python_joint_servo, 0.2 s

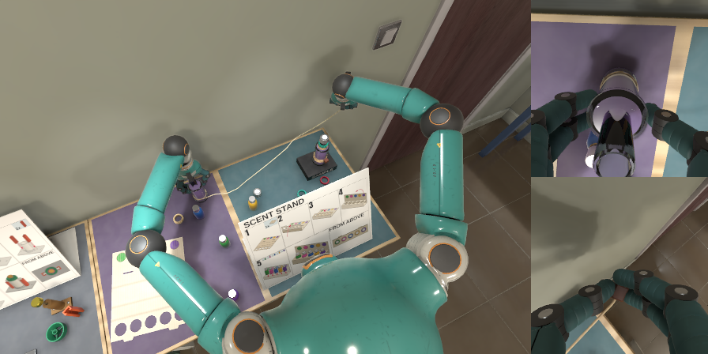R joints 125 62 -117 73 87 -67 161, 678 -387 166, 35 -40 -85, -58 -80 14, 2, tips 0 -13 145, 12 2 144, -12 11 147. L joints 97 55 -68 68 -91 92 -56, 610 249 92, -1 0 -100, 1 -100 0, 40, tips 0 29 145, 12 -28 146, -12 -29 147. Torso joints 435. Base. Camera 51 173 1022, 46 -16 -87, -38 -92 -3
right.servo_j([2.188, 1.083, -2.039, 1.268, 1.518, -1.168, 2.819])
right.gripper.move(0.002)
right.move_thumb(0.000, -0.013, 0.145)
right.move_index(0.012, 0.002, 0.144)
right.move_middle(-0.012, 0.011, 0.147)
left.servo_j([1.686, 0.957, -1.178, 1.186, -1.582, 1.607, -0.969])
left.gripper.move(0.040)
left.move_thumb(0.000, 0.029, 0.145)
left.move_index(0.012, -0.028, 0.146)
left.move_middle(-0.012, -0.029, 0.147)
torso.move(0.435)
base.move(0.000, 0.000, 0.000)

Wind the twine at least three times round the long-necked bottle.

right.servo_j([2.187, 1.066, -2.026, 1.271, 1.529, -1.186, 2.810])
right.gripper.move(0.000)
right.move_thumb(0.000, -0.005, 0.142)
right.move_middle(-0.012, -0.003, 0.140)
left.servo_j([1.696, 0.965, -1.204, 1.190, -1.563, 1.593, -1.467])
left.gripper.move(0.025)
left.move_thumb(0.000, 0.013, 0.141)
left.move_index(0.012, -0.015, 0.143)
left.move_middle(-0.012, -0.015, 0.144)
